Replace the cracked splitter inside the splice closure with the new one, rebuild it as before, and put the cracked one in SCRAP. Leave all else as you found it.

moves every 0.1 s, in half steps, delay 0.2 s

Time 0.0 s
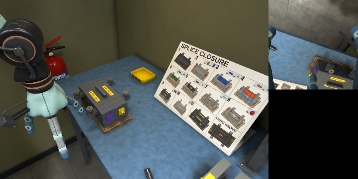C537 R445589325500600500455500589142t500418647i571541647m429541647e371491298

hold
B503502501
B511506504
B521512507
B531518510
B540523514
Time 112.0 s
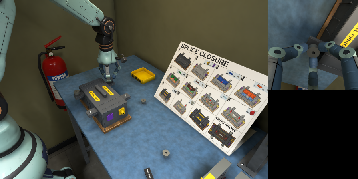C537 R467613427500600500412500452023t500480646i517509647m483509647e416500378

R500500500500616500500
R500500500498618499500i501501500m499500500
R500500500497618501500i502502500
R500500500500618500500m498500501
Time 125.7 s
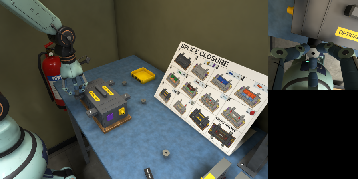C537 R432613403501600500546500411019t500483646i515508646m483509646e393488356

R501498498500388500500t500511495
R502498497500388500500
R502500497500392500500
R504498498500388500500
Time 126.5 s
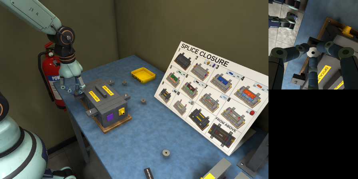C537 R432613403500600500583500556019t500483646i516507646m484509646e393488356

R504498500503390499500
R504498500502388501500
R503498502500390500500
R505498503501390498500
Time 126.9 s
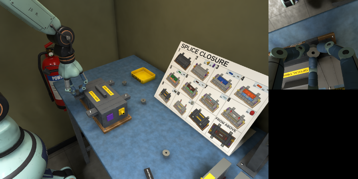C537 R431613402500600500513500599019t500483646i515508646m484509646e393488356

R505498503501390498500
R502498504501390498500
R502498504500388500500
R502498504500390500500
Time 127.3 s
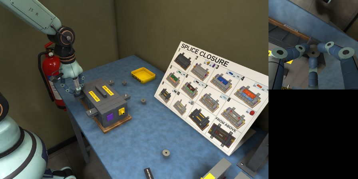C537 R432613402500600500436500577019t500484646i515508646m484509646e393488356

R502498504501390498500
R501498503503390499500
R501498503502388501500
R501498503500398500500
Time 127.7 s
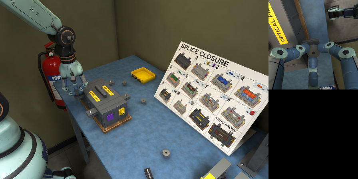C537 R432613402500600500400500503019t500484646i515508646m483510646e393488356

R499498502500436500500
Rm513492493
R499498502501496498500
hold
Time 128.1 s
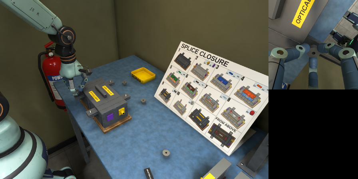C537 R432613403500600500421500438019t500484646i515509646m483510646e393488356

R497498501500502500500
hold
Rt500508496i491496496m510494495
Rt500503499i497499499m503498499
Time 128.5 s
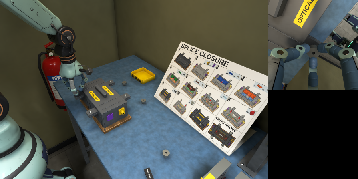C537 R432613403500600500422500437019t500484646i515509646m483509646e393488356

R497496501500508500500t500499500i501501500m499501500
R497496501500548500500t500497500i502502500m497502500
R499498502500590500500t500497500i502502500m497502500
R500500500500606500500
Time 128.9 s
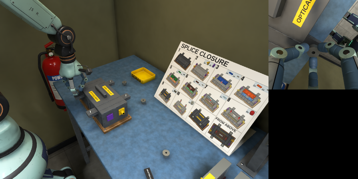C537 R432613403500600500418500443023t500482647i517509646m482510646e393488356

R500500500500610500500t500499500m500499500
R500500500500610500500t500498500i501501500m501499500
R500500500500612500500t500498500
R500500500499608502500
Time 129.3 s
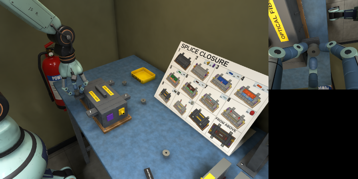C537 R432612403500600500402500519027t500479647i518511646m480511646e392488356

R500500500499610502500t500499500i501500500m500501500
R500500500500610500500
R500500500500610500500i501500500m499501500
R500500500500610500500
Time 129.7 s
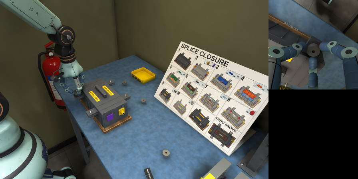C537 R432613403500600500449500586029t500477647i519511646m481511646e393488356

R500500500500610500500
R500500500500610500500
R500500500499612502500
R500500500499610502500
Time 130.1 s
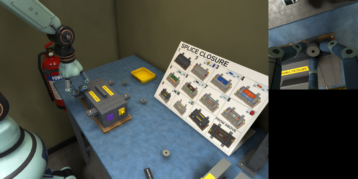C537 R432613403500600500530499595030t500477647i520511646m480512646e392488355

R502500501500610500500
R500500500500612500500
R500500500500610500500
R500500500500610500500
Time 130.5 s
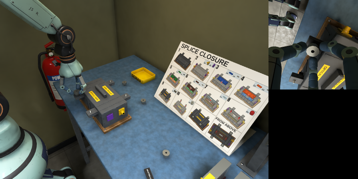C537 R432613403500600500591500541030t500477647i520511646m480512646e393488356

R500500500500608500500
R500500500500608500500
R500500500500610500500
R500500500500612500500
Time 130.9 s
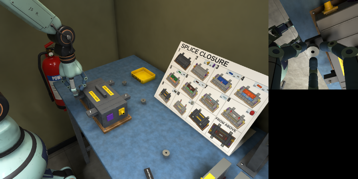C537 R432613403500600500592500461030t500477647i520511646m480512646e393488356

R500500500500610500500
R500500500500610500500
R500500500499610502500
R500500500499612502500
